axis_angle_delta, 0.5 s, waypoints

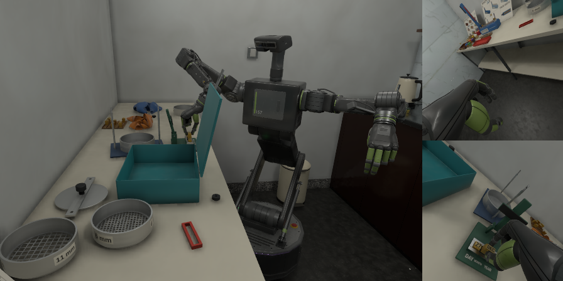R 415 -269 65, 1 -1 -100, 64 -77 1, 4, tips 15 33 124, 16 59 126, 6 45 63, -10 42 56, -22 41 51. L 501 476 113, 0 0 -100, -100 -5 0, 40, tips 15 -19 125, 24 -74 126, 6 -74 125, -10 -40 66, -21 -39 60. Base. Camera 1446 423 477, -82 -46 -34, -49 87 3

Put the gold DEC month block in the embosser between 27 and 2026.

right position: 0.0 -0.1 -0.3; rotation: -0.97 0.26 0.02 0.4; gripper: 0.0; thumb: 0.2 1.6 -0.6; index: 0.3 -1.7 -0.6; middle: 0.0 0.0 0.0; ring: 0.0 0.0 0.0; little: 0.1 -0.1 0.1
left position: 0.0 0.0 0.0; gripper: 4.0; thumb: 0.0 0.0 0.0; index: 0.0 0.0 0.0; middle: 0.0 0.0 0.0; little: 0.1 0.1 -0.1
base: 0.0 0.0 0.0
